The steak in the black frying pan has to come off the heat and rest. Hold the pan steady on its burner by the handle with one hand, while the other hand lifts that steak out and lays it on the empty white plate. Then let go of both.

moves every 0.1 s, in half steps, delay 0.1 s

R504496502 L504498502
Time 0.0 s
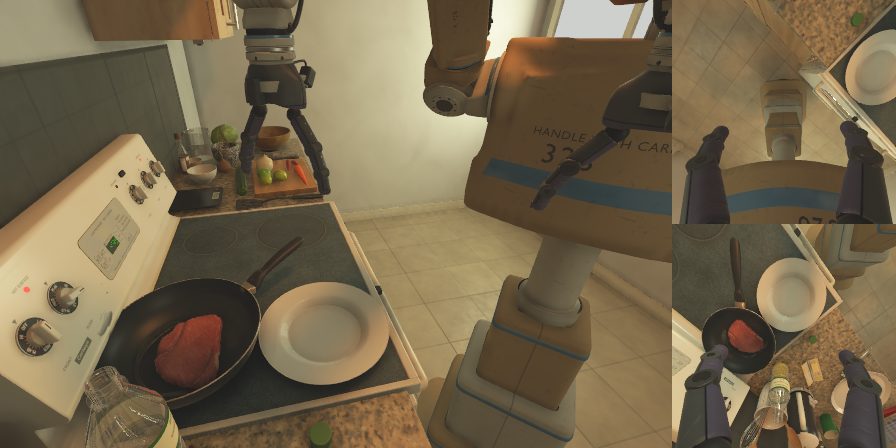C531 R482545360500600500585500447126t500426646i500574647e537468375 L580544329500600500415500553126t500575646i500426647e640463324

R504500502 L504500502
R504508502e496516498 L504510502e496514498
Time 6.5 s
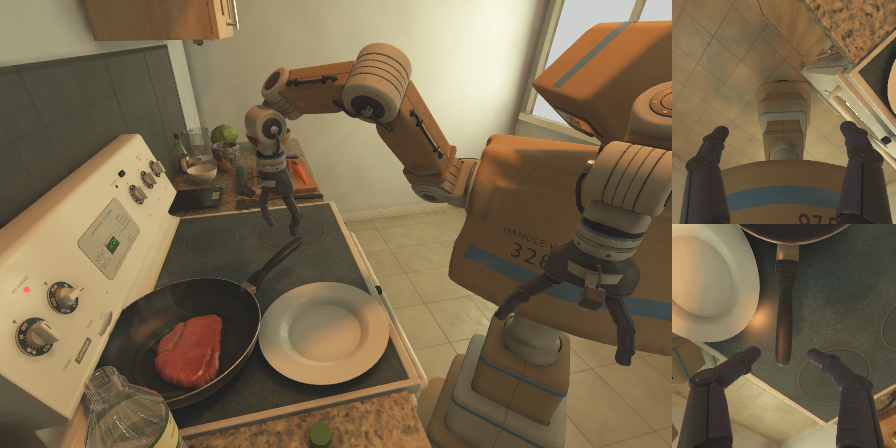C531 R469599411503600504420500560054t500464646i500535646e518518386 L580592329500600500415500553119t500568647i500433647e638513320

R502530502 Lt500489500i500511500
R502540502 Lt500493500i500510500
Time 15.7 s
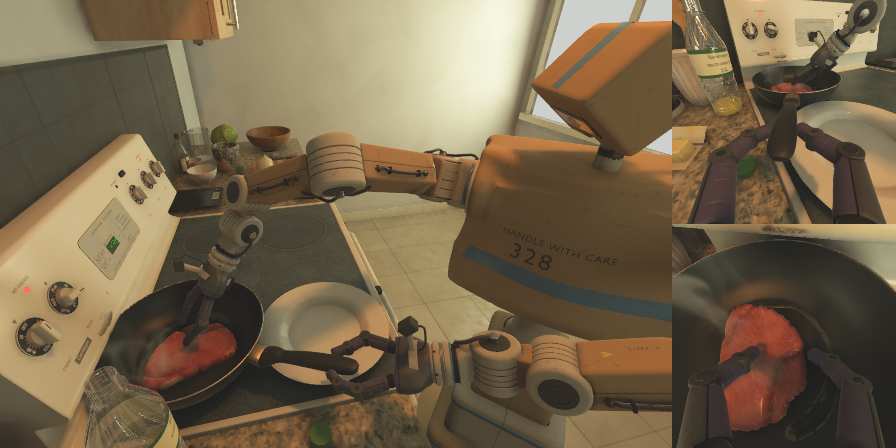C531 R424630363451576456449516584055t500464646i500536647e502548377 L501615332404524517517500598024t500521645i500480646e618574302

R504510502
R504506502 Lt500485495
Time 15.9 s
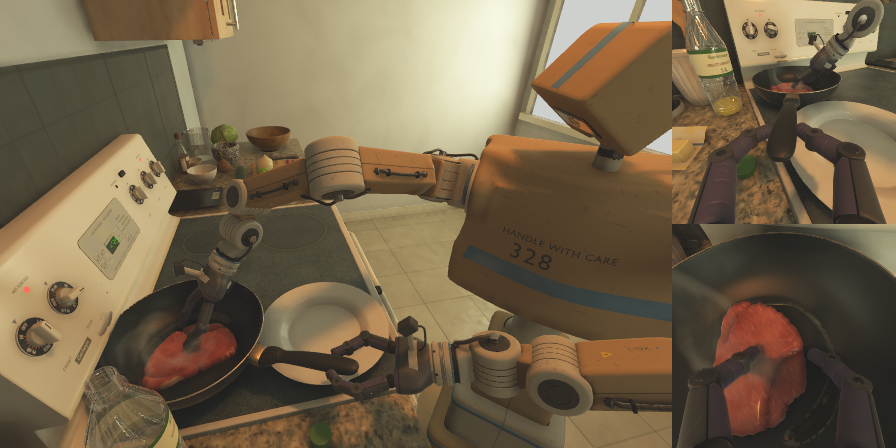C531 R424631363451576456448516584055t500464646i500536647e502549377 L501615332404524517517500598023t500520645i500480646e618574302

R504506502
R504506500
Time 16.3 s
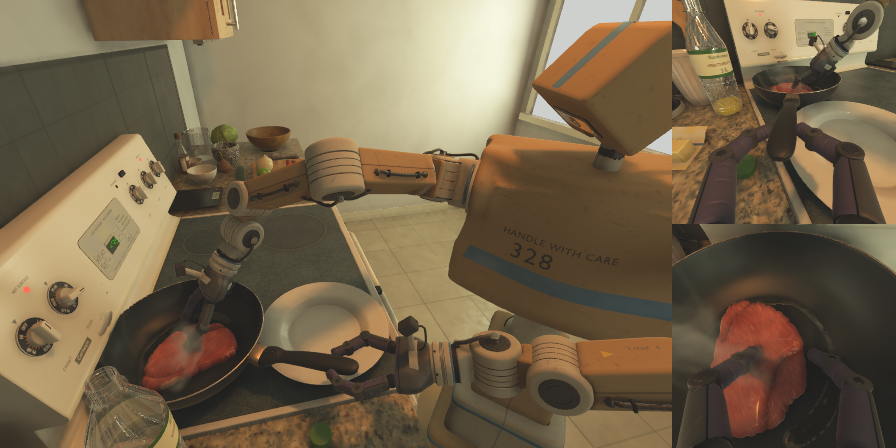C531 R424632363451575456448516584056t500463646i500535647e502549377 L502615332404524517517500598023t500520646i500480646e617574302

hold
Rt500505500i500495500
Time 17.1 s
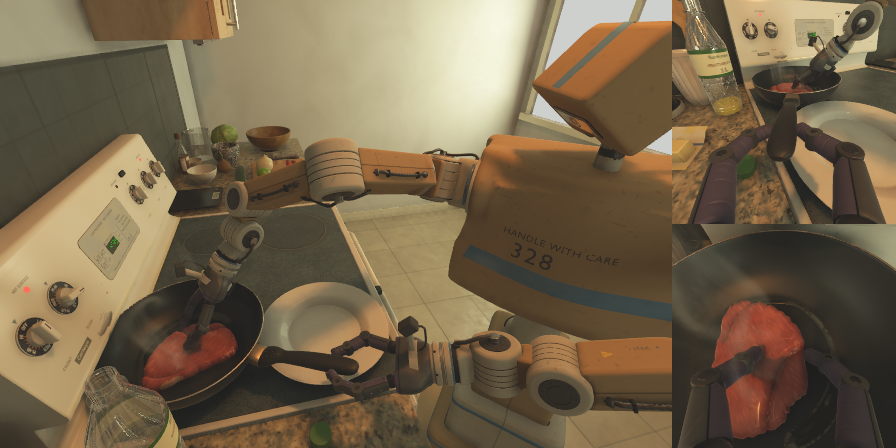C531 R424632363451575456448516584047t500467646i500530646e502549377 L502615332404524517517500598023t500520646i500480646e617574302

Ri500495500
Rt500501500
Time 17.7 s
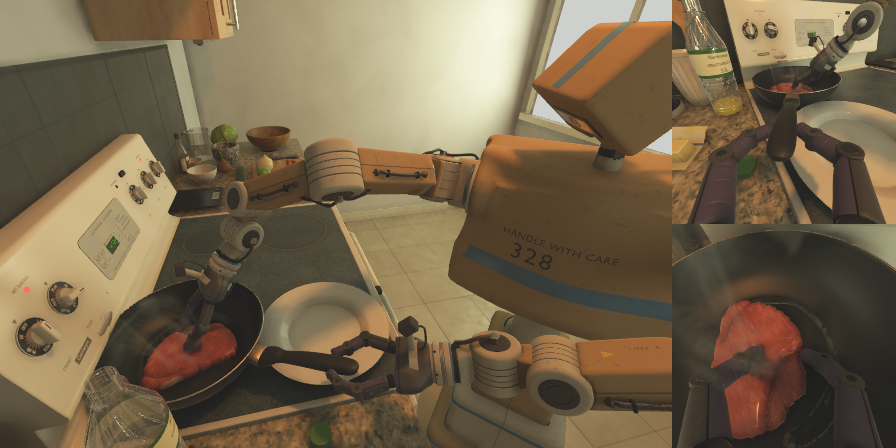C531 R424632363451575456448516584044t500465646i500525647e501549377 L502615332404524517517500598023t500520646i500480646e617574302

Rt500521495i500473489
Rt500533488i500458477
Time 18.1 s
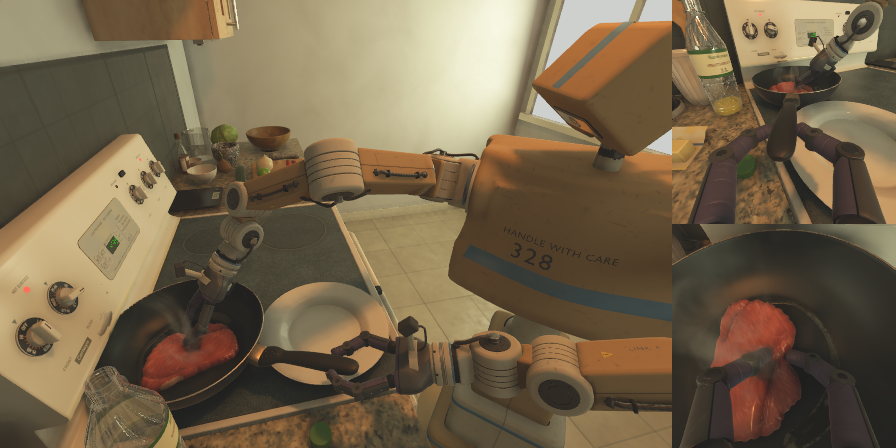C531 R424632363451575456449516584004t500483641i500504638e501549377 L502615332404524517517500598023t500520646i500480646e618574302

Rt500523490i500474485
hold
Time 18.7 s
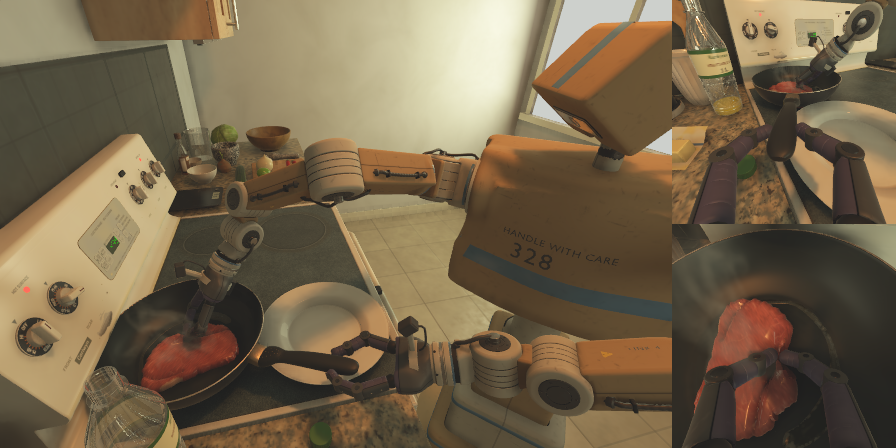C531 R424632363451575456449516584001t500485643i500502640e502549377 L502615332404524517517500598023t500520646i500480646e618574302

R508482495t500525487e504490500
R509464491i500470480e511482495
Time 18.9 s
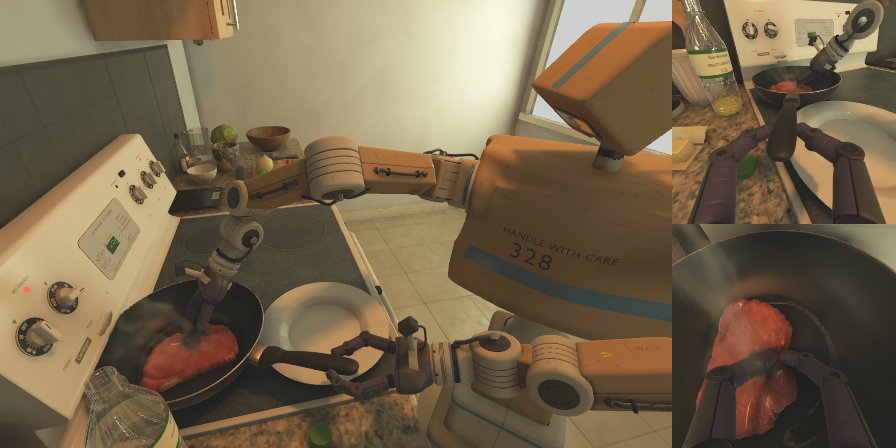C531 R424631363451576456449516584000t500486643i500503641e502548377 L501615332404524517517500598023t500520646i500480646e618574302

R511446489502500502500t500525487e519470492
R514430484506500503500i500469479e531460487 Le500512502
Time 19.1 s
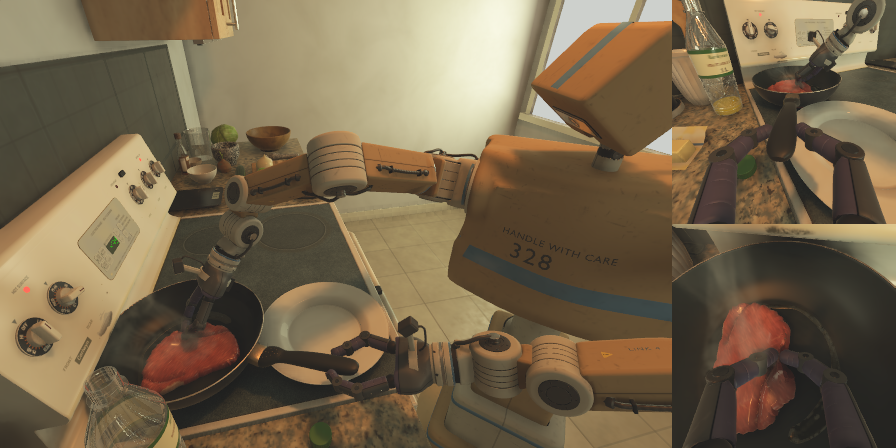C531 R425626361451576457449515584000t500485643i500502641e505544376 L501615332404524517517500598023t500520646i500480646e618574302

R518416480513500505500t500526486
R520404478517500504500i500469478
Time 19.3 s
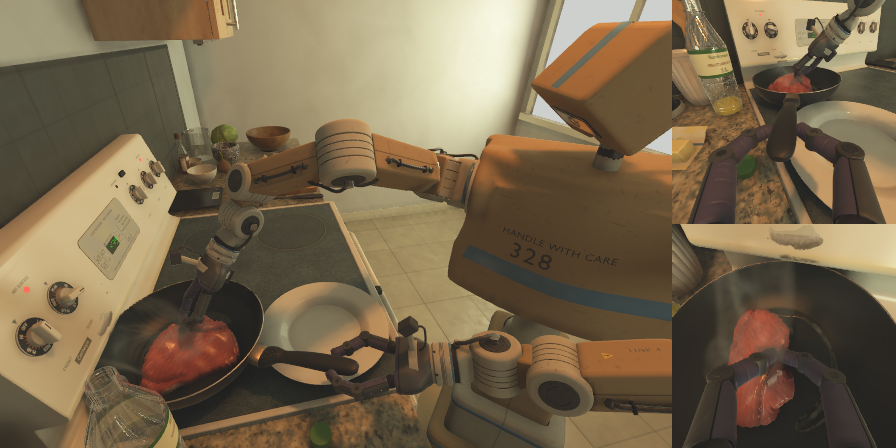C531 R427617359450577460448511585000t500485644i500502641e510539373 L502615332404524517517500598023t500520646i500480646e618575301

R520396480517500506500t500527485
R521400490513500505500
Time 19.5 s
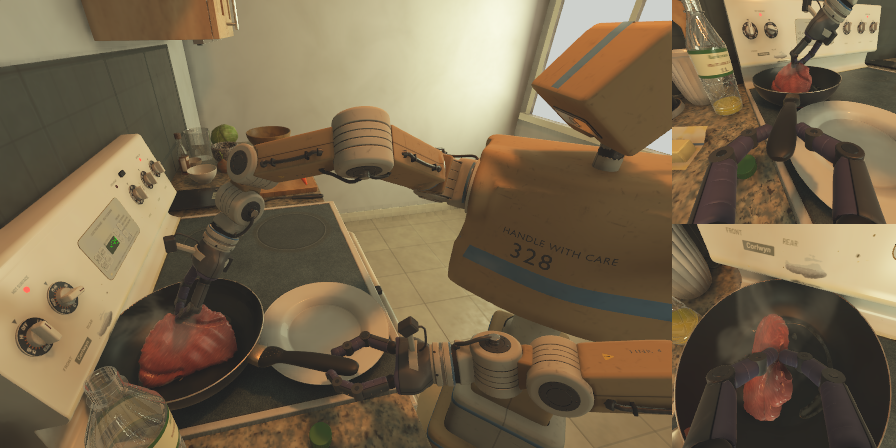C531 R428607357448578465448504585000t500485644i500501641e516534371 L501615332404524517518500598023t500520646i500480646e618575301

R524410499508500503500
R523426506
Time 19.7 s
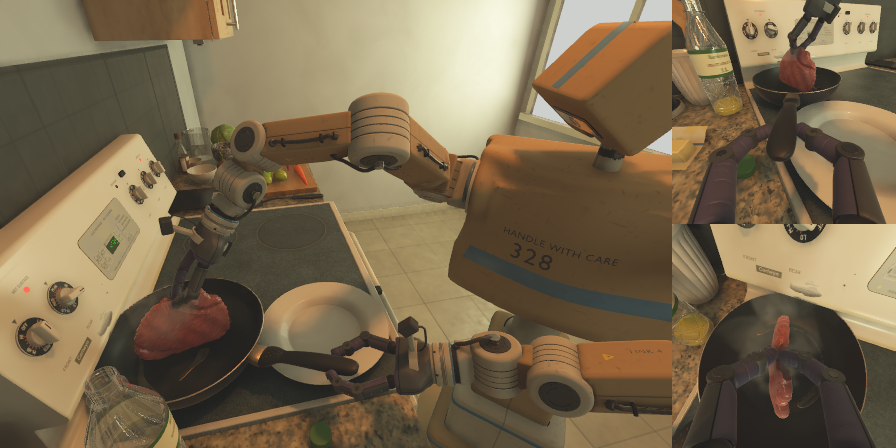C531 R431597357447578467448500585000t500485644i500502641e521529370 L501615332404524517517500598023t500520646i500480646e618575301

R519440508e514470517
R513456509
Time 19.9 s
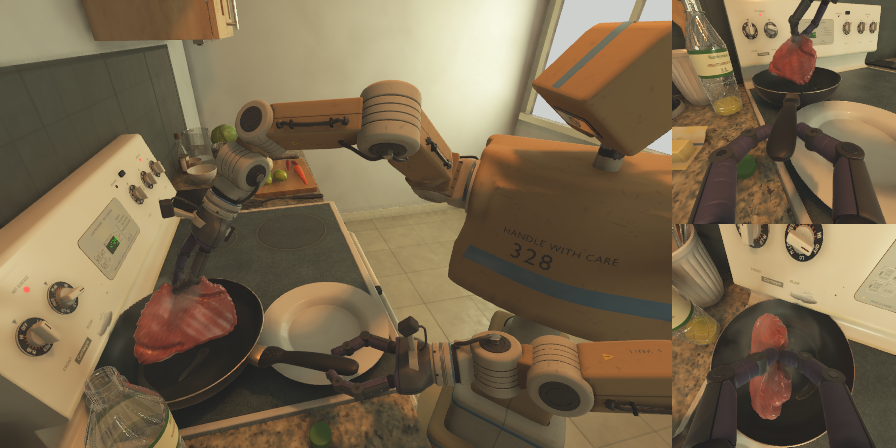C531 R432591357447578468448500585000t500485644i500502641e523526372 L502615332404524517517500598023t500520646i500480646e618575301

R511468505 L504496502
hold
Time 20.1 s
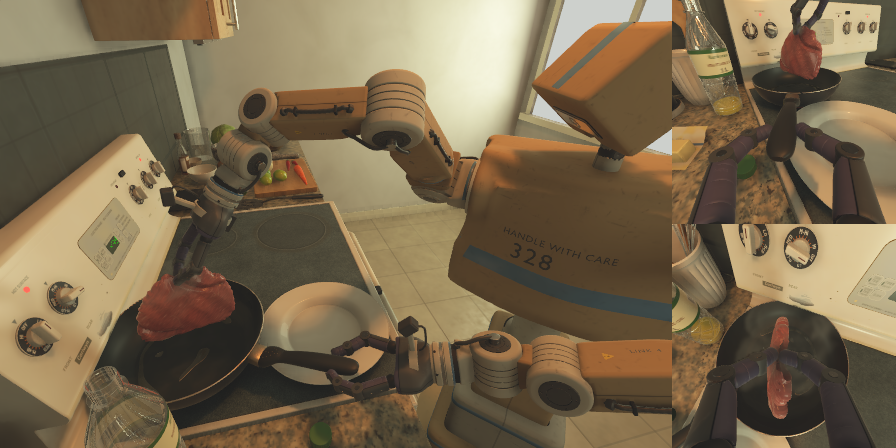C531 R433587358447579468448500585000t500485644i500502641e524524373 L502615332404524517517500598023t500520646i500480646e618575301

hold
R504496502
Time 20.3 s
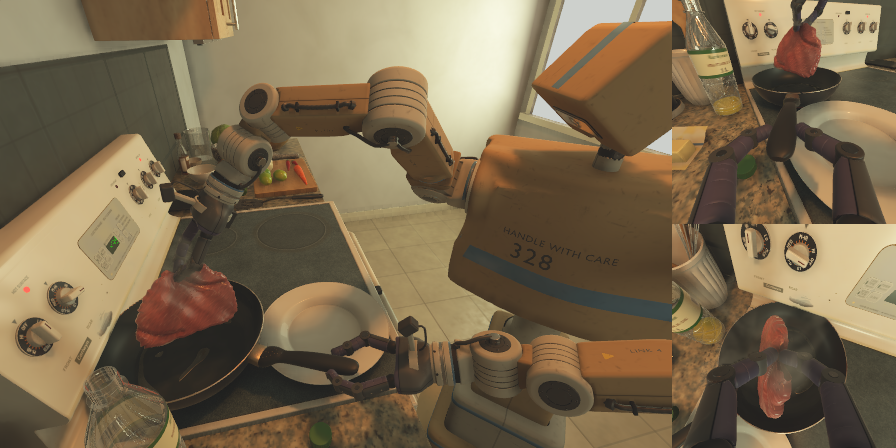C531 R433587358447579468448500585000t500485644i500502641e524524373 L502615332404524517517500598023t500520646i500480646e618575301

hold
hold
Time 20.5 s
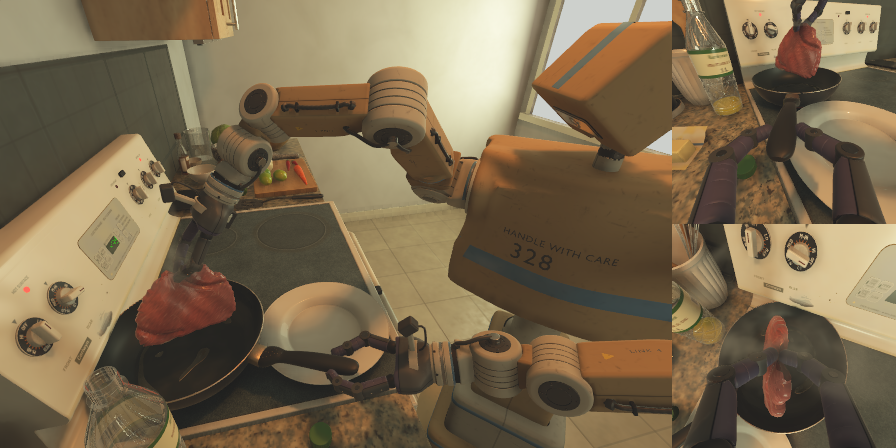C531 R433587358447579468448500585000t500485644i500502641e524524373 L502615332404524517517500598023t500520646i500480646e618575301

R504494502
hold
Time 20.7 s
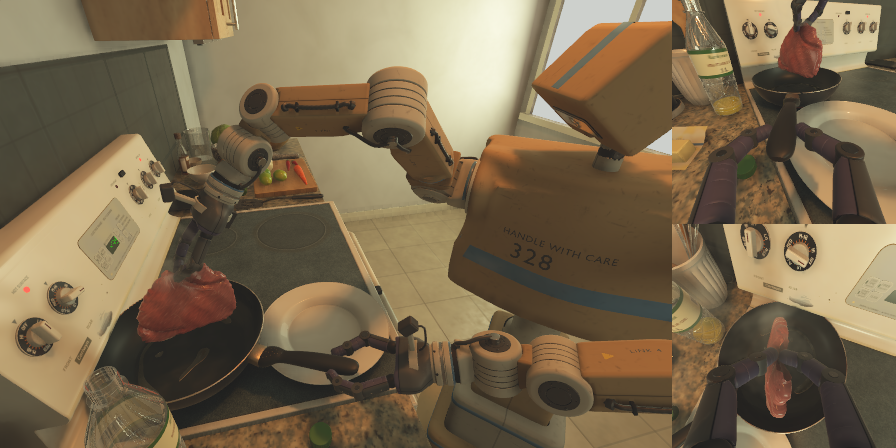C531 R433587358447579468448500585000t500485644i500502641e524524373 L502615332404524517517500598023t500520646i500480646e618575301

R504492502
hold
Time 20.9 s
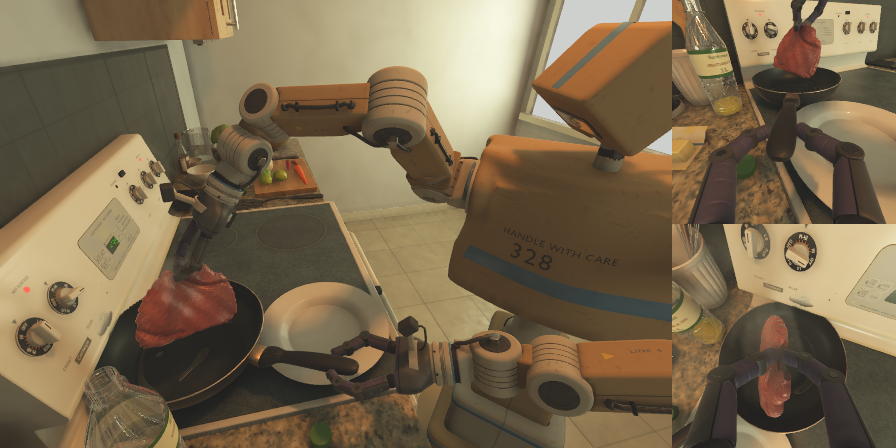C531 R433587358447579468448500585000t500485644i500502641e524524373 L502615332404524517517500598023t500520646i500480646e618575301

hold
hold
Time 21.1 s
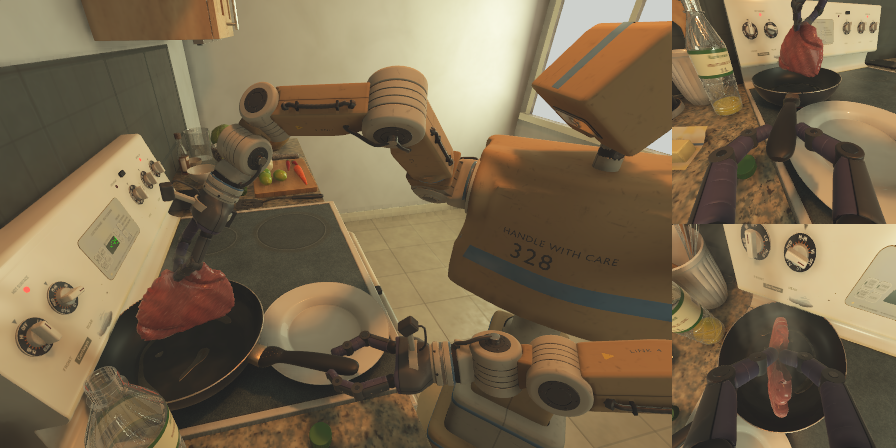C531 R433587358447579468448500585000t500485644i500502641e524524373 L502615332404524517517500598023t500520646i500480646e618575301

hold
hold
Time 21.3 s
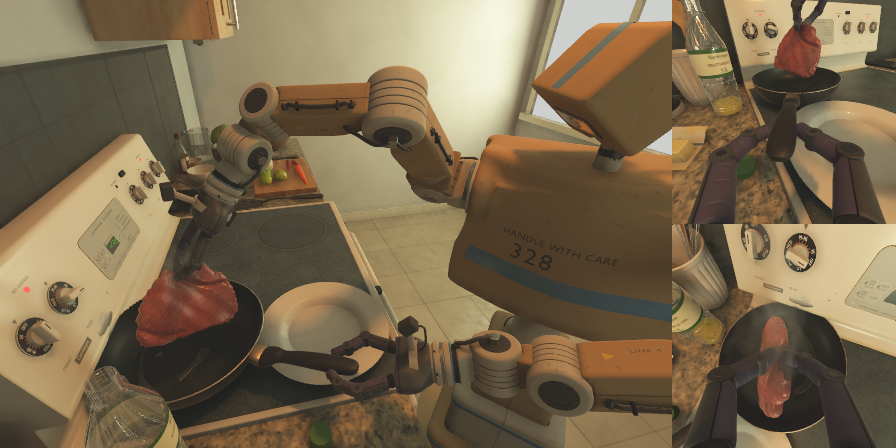C531 R433587358447579468448500585000t500485644i500502641e524524373 L502615332404524517517500598023t500520646i500480646e618575301

hold
hold
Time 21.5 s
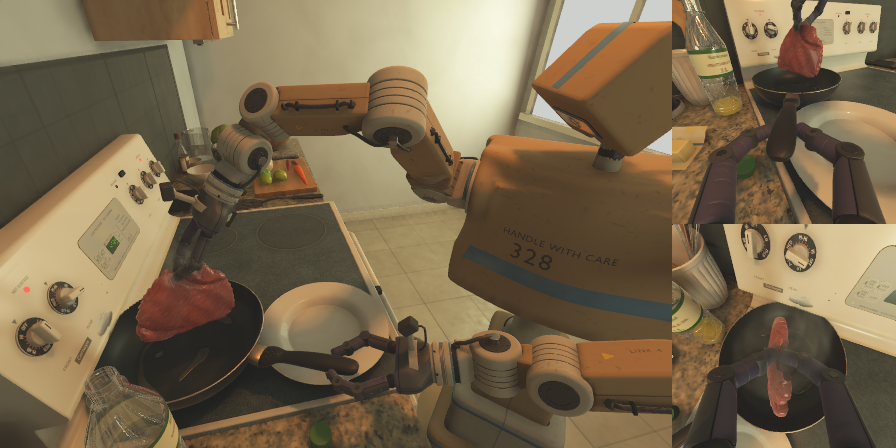C531 R433587358447579468448500585000t500485644i500502641e524524373 L502615332404524517517500598023t500520646i500480646e618575301

hold
hold
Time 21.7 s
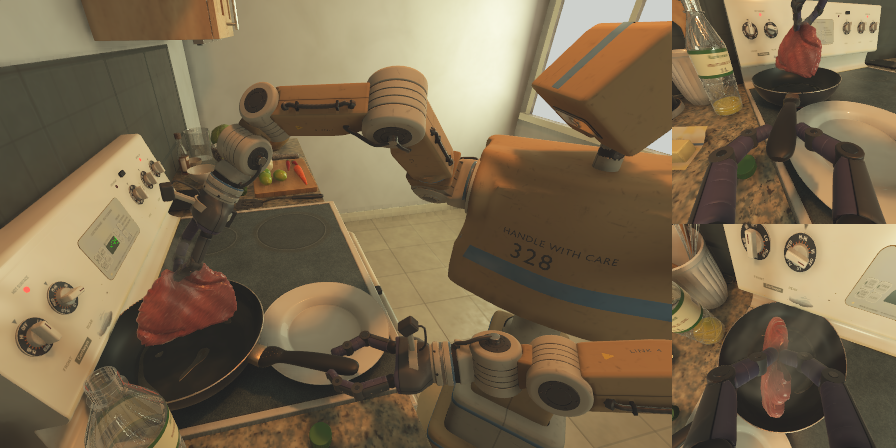C531 R433587358447579468448500585000t500485644i500502641e524524373 L502615332404524517517500598023t500520646i500480646e618575301

hold
hold
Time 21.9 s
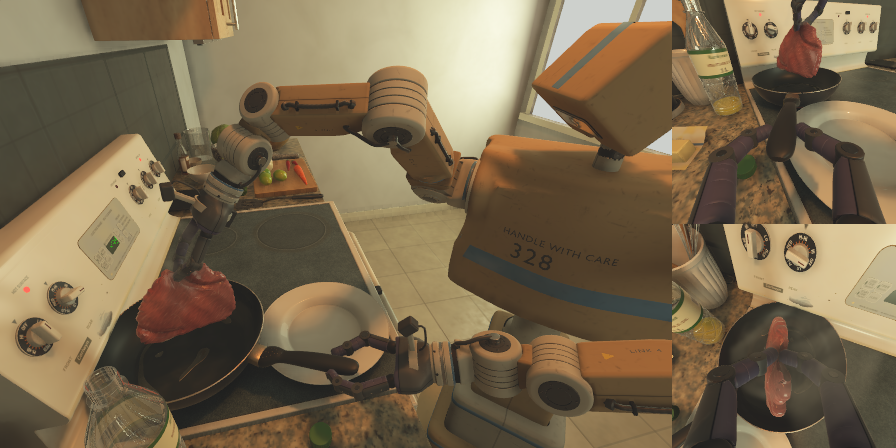C531 R433587358447579468448500585000t500485644i500502641e524524373 L502615332404524517517500598023t500520646i500480646e618575301

hold
hold
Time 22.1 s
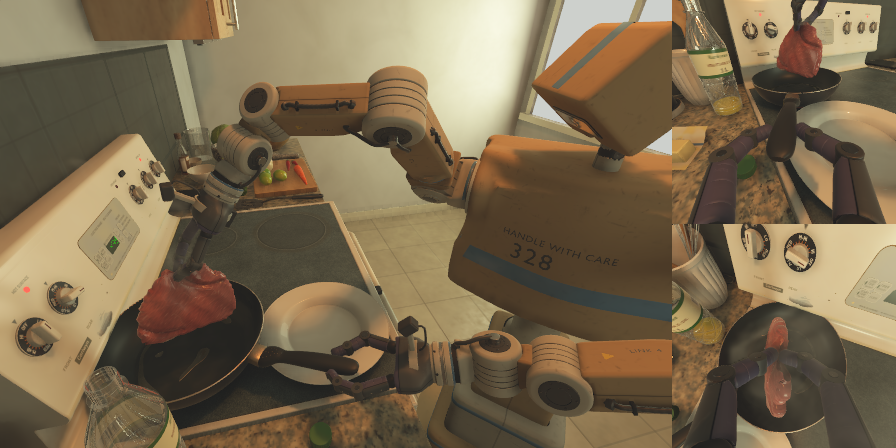C531 R433587358447579468448500585000t500485644i500502641e524524373 L502615332404524517517500598023t500520646i500480646e618575301

hold
hold
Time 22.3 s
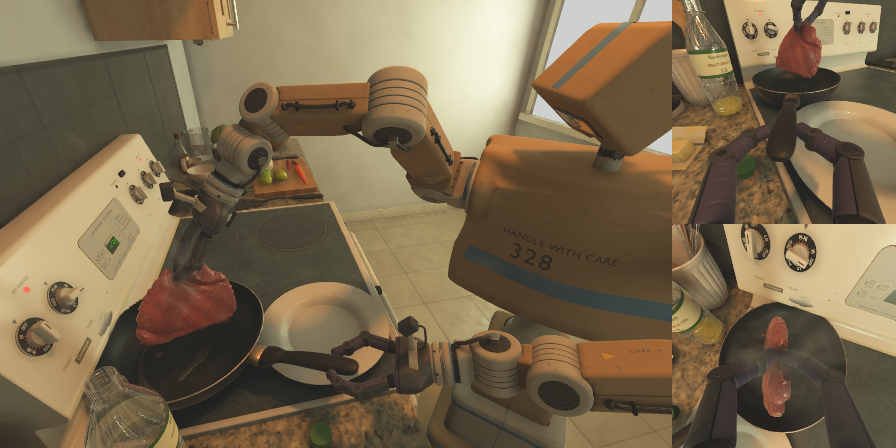C531 R433587358447579468448500585000t500485644i500502641e524524373 L502615332404524517517500598023t500520646i500480646e618575301

hold
hold
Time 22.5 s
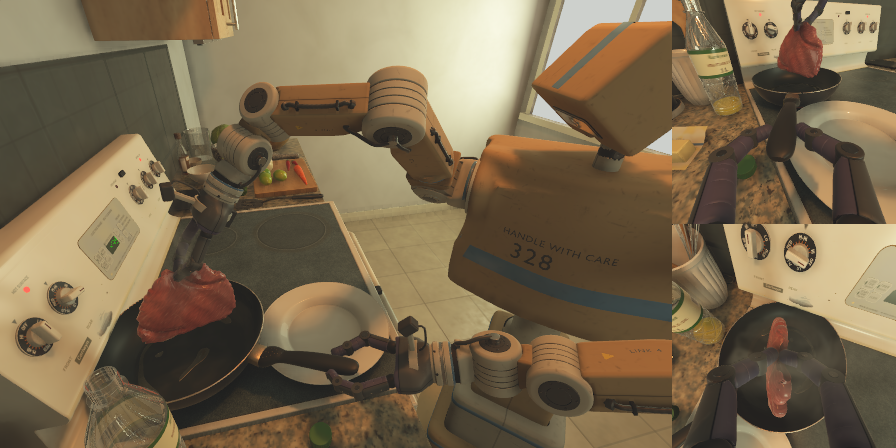C531 R433587358447579468448500585000t500485644i500502641e524524373 L502615332404524517517500598023t500520646i500480646e618575301

hold
hold
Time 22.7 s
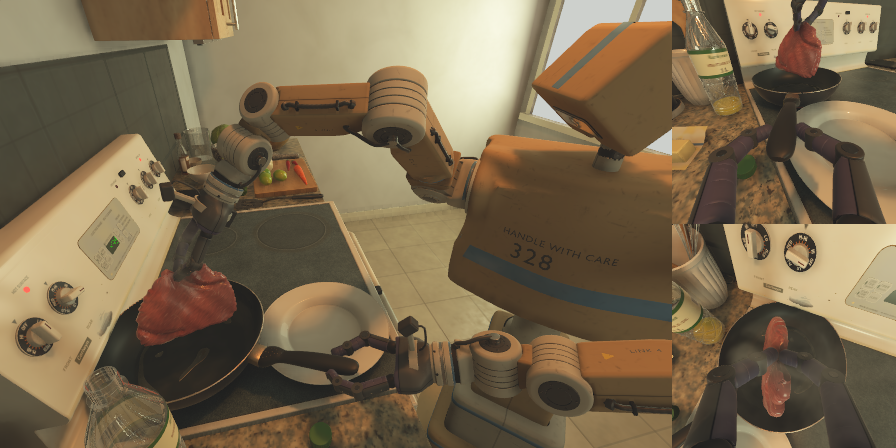C531 R433587358447579468448500585000t500485644i500502641e524524373 L502615332404524517517500598023t500520646i500480646e618575301

hold
hold
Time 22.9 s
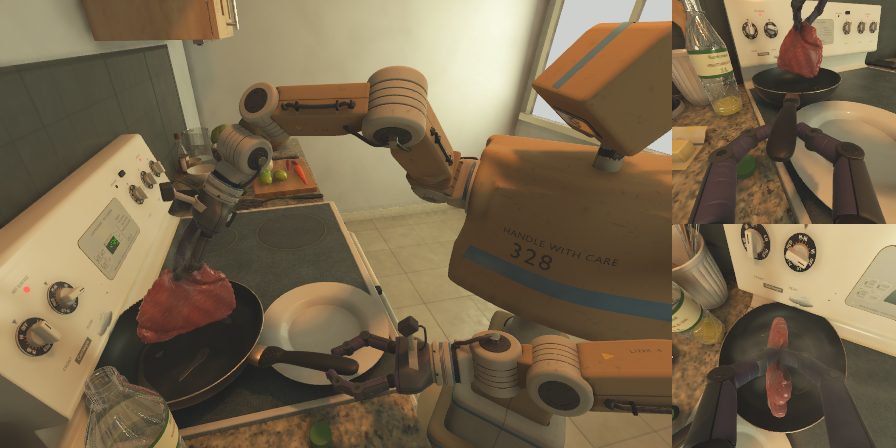C531 R433587358447579468448500585000t500485644i500502641e524524373 L502615332404524517517500598023t500520646i500480646e618575301

hold
hold
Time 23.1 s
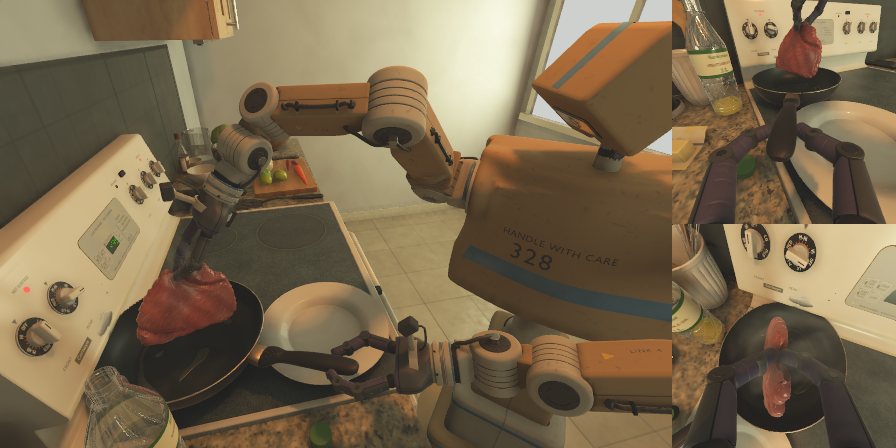C531 R433587358447579468448500585000t500485644i500502641e524524373 L502615332404524517517500598023t500520646i500480646e618575301

R512494503502496500500
R521490504502490500500
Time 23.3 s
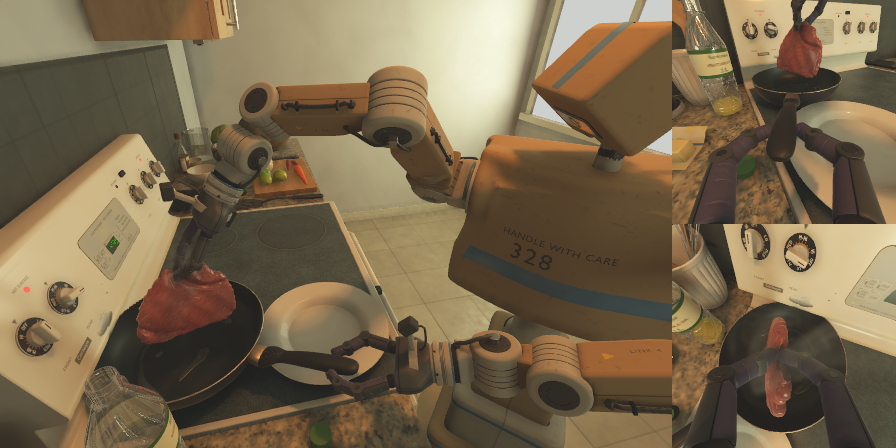C531 R435587358448579467446499584000t500485644i500502641e525524373 L502615332404524517517500598023t500520646i500480646e618575301

R533486504504484498500
R543486509506478497500
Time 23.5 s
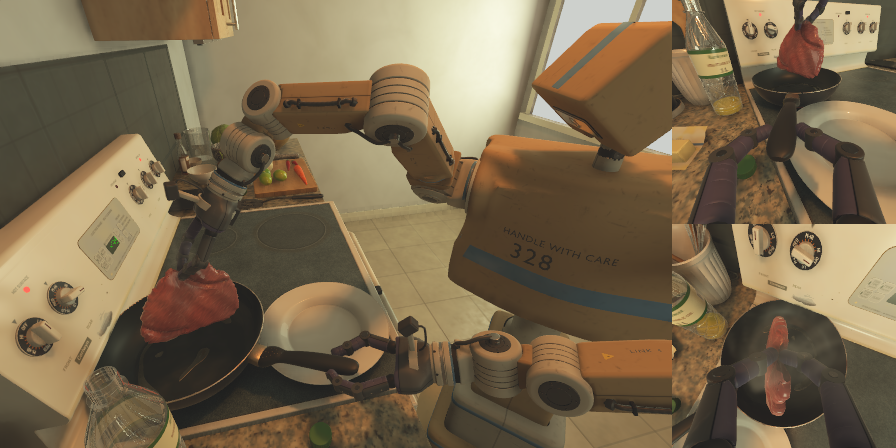C531 R437586358450579466442499582000t500485644i500502641e526522373 L502615332404524517517500598023t500520646i500480646e618575301

R556484512508472497500
R566482513508466495500
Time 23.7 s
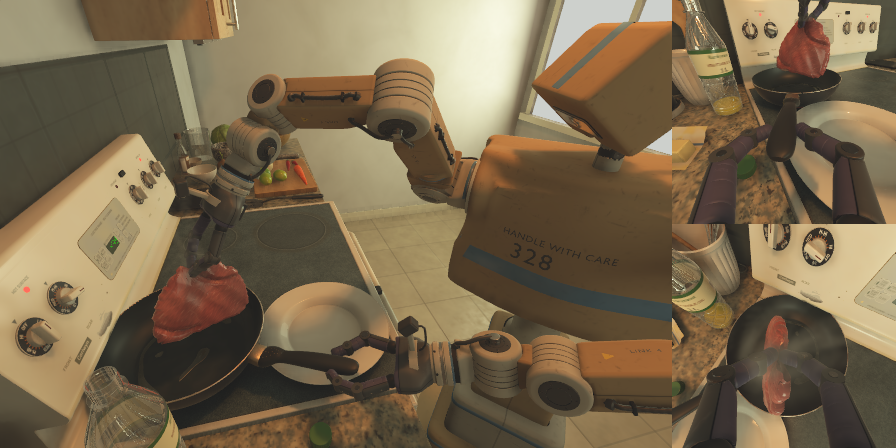C531 R442585359454581463434497575000t500485644i500502641e528520374 L502615332404524517517500598023t500520646i500480646e618575301

R574482514509460493500e513466531
R582484513511456493500e521456542
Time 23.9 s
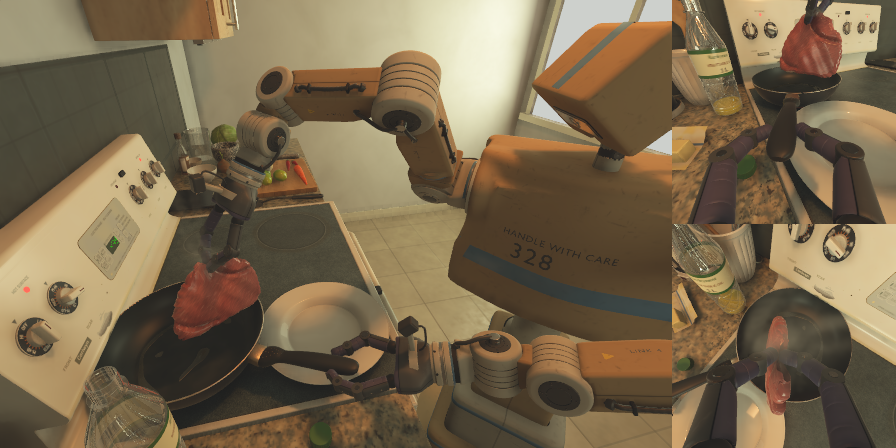C531 R452583361463583459422496562000t500485644i500502641e530517377 L502615332404524517517500598023t500520646i500480646e618575301

R588490514511454493500e522462540
R592494514511452493500e522466538
